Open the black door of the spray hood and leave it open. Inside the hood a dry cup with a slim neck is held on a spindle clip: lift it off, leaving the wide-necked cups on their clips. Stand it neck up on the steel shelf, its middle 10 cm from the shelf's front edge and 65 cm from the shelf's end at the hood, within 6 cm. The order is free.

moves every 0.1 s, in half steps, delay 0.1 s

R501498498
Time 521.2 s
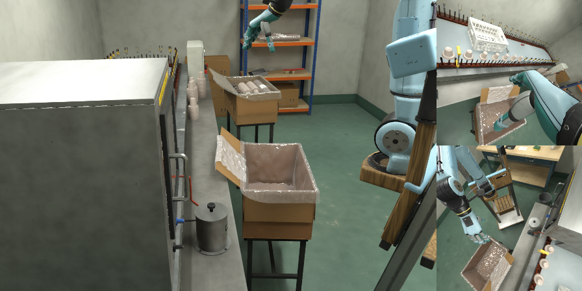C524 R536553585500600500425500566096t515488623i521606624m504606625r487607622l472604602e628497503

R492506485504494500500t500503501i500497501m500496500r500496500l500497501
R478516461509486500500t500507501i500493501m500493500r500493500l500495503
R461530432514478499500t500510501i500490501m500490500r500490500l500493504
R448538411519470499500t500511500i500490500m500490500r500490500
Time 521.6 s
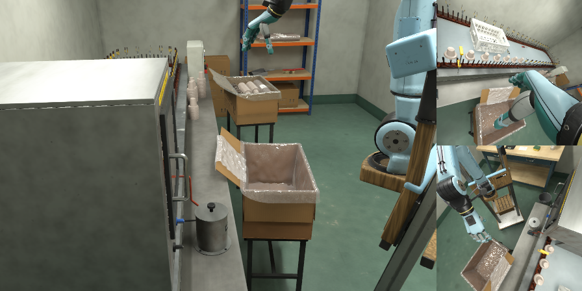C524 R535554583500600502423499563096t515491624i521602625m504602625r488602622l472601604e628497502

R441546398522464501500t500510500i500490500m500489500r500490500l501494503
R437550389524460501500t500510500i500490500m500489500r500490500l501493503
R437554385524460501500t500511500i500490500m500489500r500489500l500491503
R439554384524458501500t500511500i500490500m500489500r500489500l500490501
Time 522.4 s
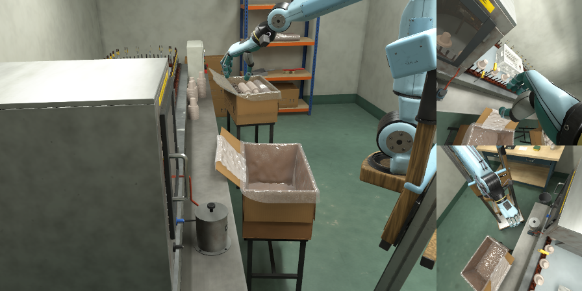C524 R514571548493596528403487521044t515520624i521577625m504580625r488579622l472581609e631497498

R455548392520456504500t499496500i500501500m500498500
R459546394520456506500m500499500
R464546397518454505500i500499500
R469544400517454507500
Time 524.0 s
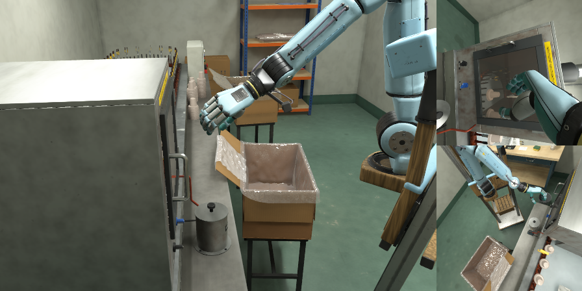C524 R497594488445579527439484422046t515517625i521577625m504578625r488578622l473580609e617498499

R503520427508452506500
R503518427509452505500
R504516429509452505500
R505516430509450505500e461510502
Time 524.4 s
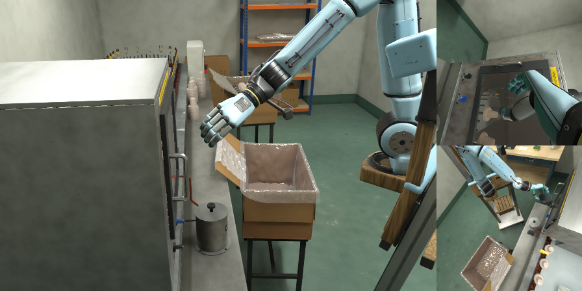C524 R497597475437576514463487408046t515517625i521577625m504578625r488578622l473580609e612499500

R504516432507450504500
R503518434507452504500
R502516437506452506500
R502516437508452506500
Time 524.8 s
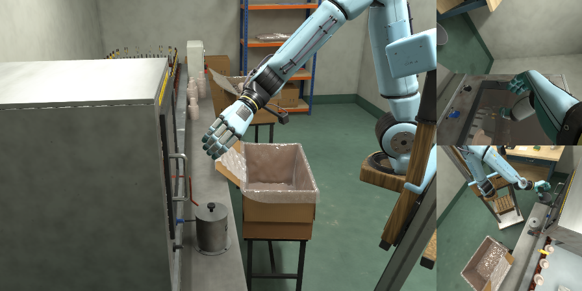C524 R497600465433574501487490401046t515517625i521577625m504578625r488578622l473580609e605501501

R501514439508452506500
R500516441508452506500
R495516445506454506500
R492514451506458506500
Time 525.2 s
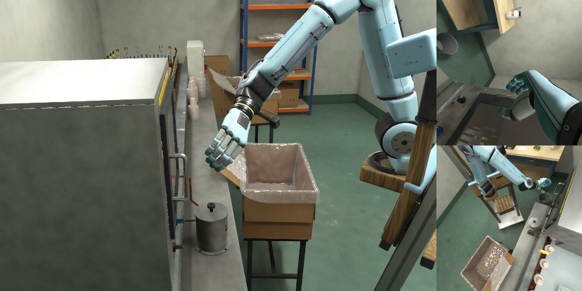C524 R497603453432572484518495402046t515517625i521577625m504578625r488578622l473580609e597504502

R489512458506462506500
R486508467504468505500
R486506479504478502500
R490502488502488501500
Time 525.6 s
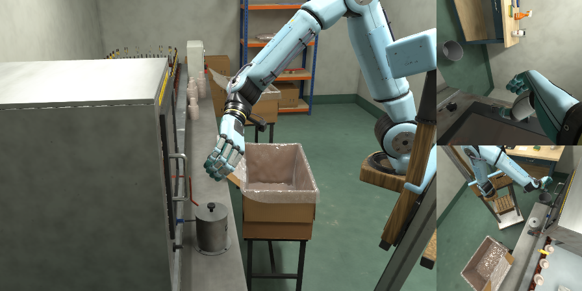C524 R495605446435571473538499408046t515517625i521577625m504578625r488578622l473580609e589507502

hold
hold
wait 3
R504498500
R504496500
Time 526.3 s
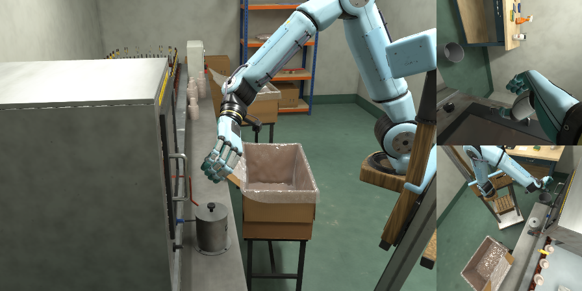C524 R494605445436571471541500409046t515517625i521577625m504578625r488578622l473580609e586508502

hold
hold
hold
R488502493t500502500i500498500m500498500r500498500l500498500
R472504489t500505500i500495500m500495500r500495500l500495500
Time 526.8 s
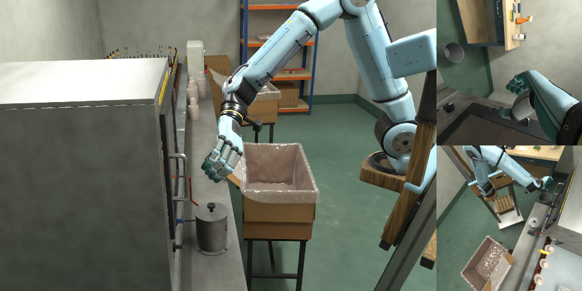C524 R494605445436571471541500409046t515517625i521577625m504578625r488578622l473580609e587508502

R454508485t500506500r500495500l500495500
R444510482t500505500i500495500m500495500r500495500l500495500
R441512480t500505500i500495500m500495500r500495500l500495500
R442510481t500505500i500495500m500495500r500495500l500495500
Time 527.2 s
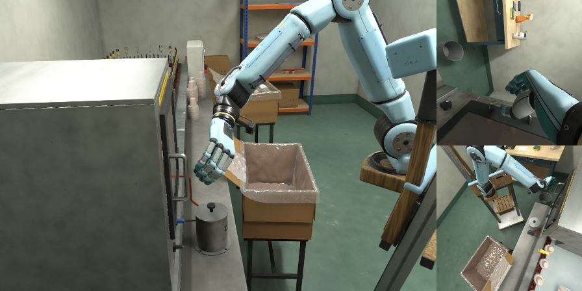C524 R488606443436571471541500409035t515522625i521572625m504572625r488573622l472574609e581511502

R449508482t500505500i500495500m500495500r500495500l500495500
R457506486t500506500i500495500m500495500r500495500l500495500
R473504490t500506499i500495500m500495500r500495500l500495500
Rt500505500i500495500m500495500r500495500l500495500
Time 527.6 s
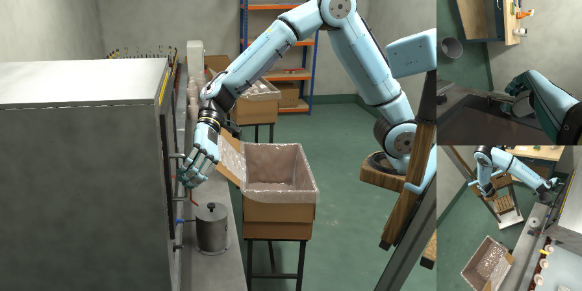C524 R479608440436571471541500409023t515528625i521565625m504566625r488566622l472568609e574516501

Rt500505500i500495500m500495500r500495500l500495500
Rt500504500i500495500m500495500r500495500l500495500
Rt500505500i500495500m500495500r500495500l500495500
Rt500505500i500495500m500495500r500494500l500495500
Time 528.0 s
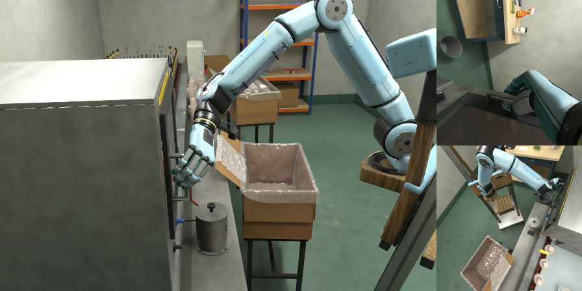C524 R477608440436571471541500409010t515534625i521559625m504559625r488560622l472561609e572517501

Rt500505500i500495500m500495500r500494500l500495500
R503498499t500505500i500494500m500495500r500494500l501495500
R505498498t500503499i500498499m500500499r500495500l501495500
R517498502500496500500t501513495i500494497m500498499
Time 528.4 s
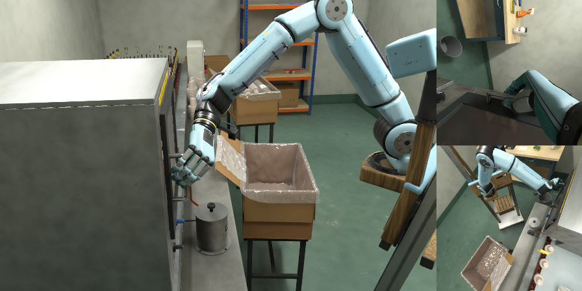C524 R477609440436571471541500409000t515539625i521554626m504553625r488553622l472555609e572517501

R533498506500490500500t503523489i499489494m500497497
R552498512500484500500t504527487i499487494m500495497
R568496516500478500500t504527486i499485493m500495497r500499499
R583496524500472500500t505529485i498484492r500498499l499499500
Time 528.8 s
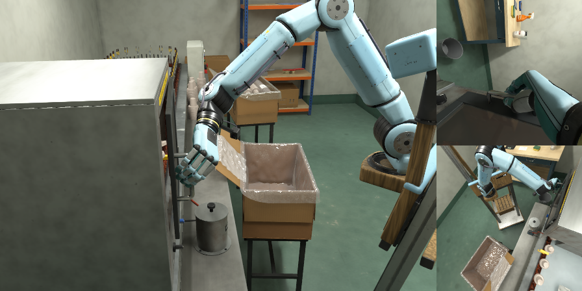C524 R481609441437571468545500411000t514543623i521552625m504551623r488550622l473552609e574516501

R592496531500470500500t505530484i496483492m501496498
R603498545500468500500i493485492r499500501
R613498556502468501500i494484492
R619498566500470500500t506529484r500497500
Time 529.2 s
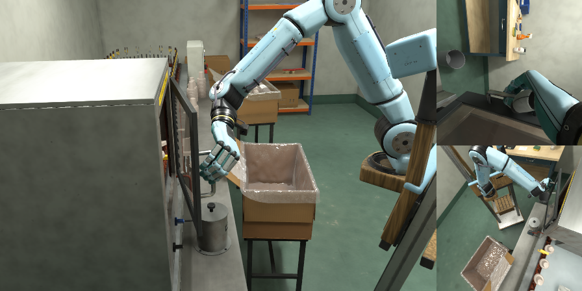C524 R495609445443570457560500420000t514543623i522552625m505549622r488550621l474551609e579512504

R621498575499472502500m500496498r501496499
R617498587499476502500
R613498594496478503500t508530484r501494498
R606498604496482503500
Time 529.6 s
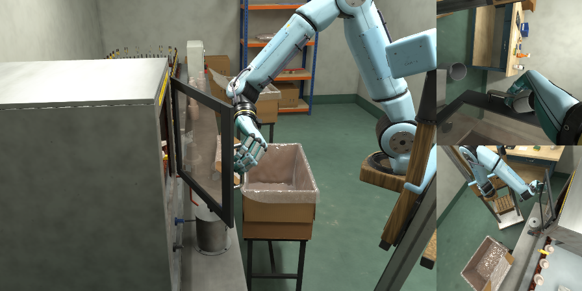C524 R515609456450568447573500432000t513543623i518551624m505549622r488552623l473551609e589508508

R600498610494484503500
R591498619494488503500t509529484
R584498624494488503500r500495498
R575498628494490503500t509529484r499499500
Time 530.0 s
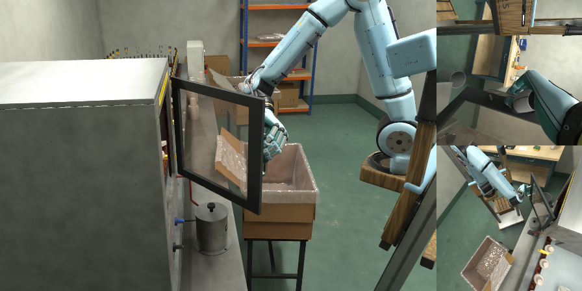C524 R531609473454564439580500440000t513543623i518552624m505549622r488548621l473551609e597505512

R568500631494488503500t506530483r499502501
R558500635494488503500r499503502
R548500639494486503500
R539500643494486503500
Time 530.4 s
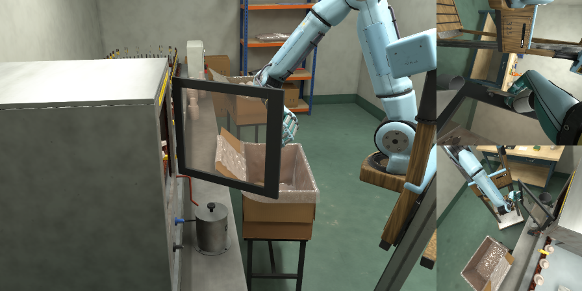C524 R542608491456561434583500445000t513544622i518552625m504550623r488546620l473551609e600505518

R530500645494484503500i502482492r500502501
R521500645494484503500l501498499
R511500637495482502500t506529484i501482491r500501500
R502502628497482501500
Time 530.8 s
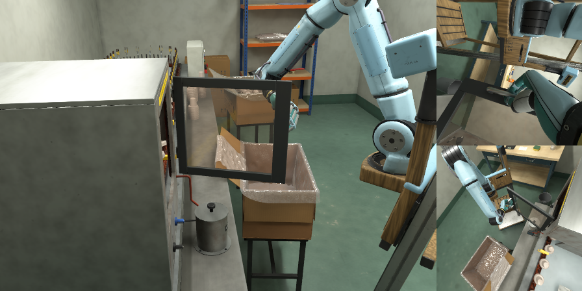C524 R548608517461556427588500453000t513545622i519552625m504550623r488548621l473551609e597509529

R497502616497480501500l499499500
R494502601497482501500t506529484i498484492
R491502586498484499500
R490500570498486499500l500498499
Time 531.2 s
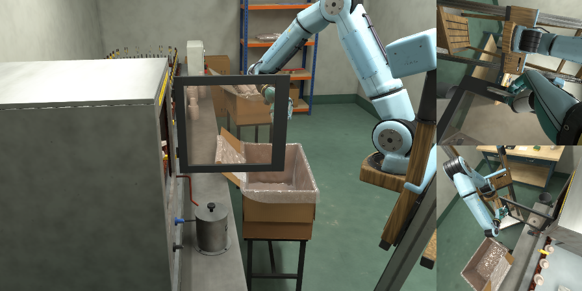C524 R548608536469553421593501463000t514545622i522550624m504550623r488548621l473551609e592515539

R492500557498488499500
R495500538t507529484
R500500521501496498500l499499500
R502500508
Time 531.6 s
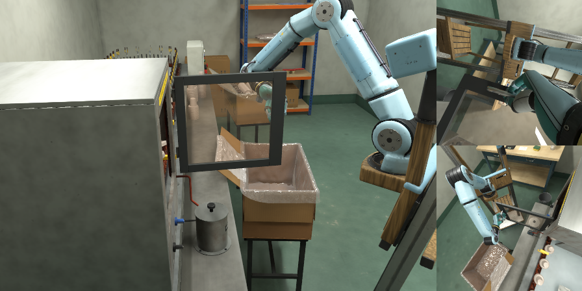C524 R546608545474552419595500470000t513545622i521551624m504550623r488548621l474550609e588520545

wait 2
Rt508529484
R505500503t504517492i499491496m500497499
R506498506t500502500i500499500m500499500l500499500
R507498508t500499500i500501500m500501500r500501500l500501500
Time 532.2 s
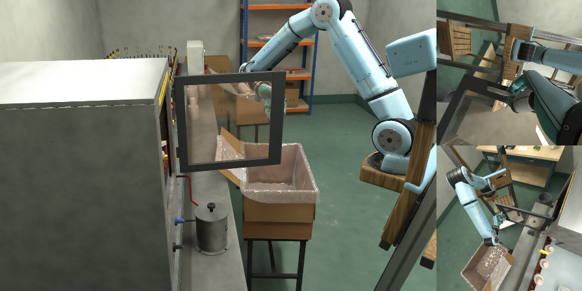C524 R546608547476553419596500472000t513544622i520551624m504550623r488548621l474551609e588521545

R506498510
R506498510t500501499i500501500m500502500r500502500l500502500
R506496510t500501499i500501500m500502500r500502500l500502500
R506496510t500499499i500504500m500505500r500505500l500505500
